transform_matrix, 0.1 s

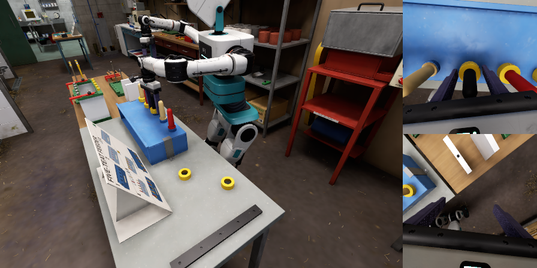R 400 -440 276, 0 0 -100, -50 -87 0, 128. L 454 9 133, 0 0 -100, 47 -88 0, 65. Base. Camera 483 1038 643, -22 -79 -57, -95 30 -4
right matrix: 0.867 -0.498 0.004 0.400 -0.498 -0.867 -0.002 -0.440 0.004 0.000 -1.000 0.276; gripper: 0.128
left matrix: 0.883 0.468 0.001 0.454 0.468 -0.883 -0.003 0.009 -0.001 0.003 -1.000 0.133; gripper: 0.065
base: 0.000 0.000 0.000

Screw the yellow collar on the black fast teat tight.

right matrix: 0.867 -0.497 0.003 0.400 -0.497 -0.867 -0.002 -0.440 0.004 0.000 -1.000 0.275
left matrix: 0.582 0.813 0.002 0.454 0.813 -0.582 -0.002 0.010 -0.001 0.003 -1.000 0.133
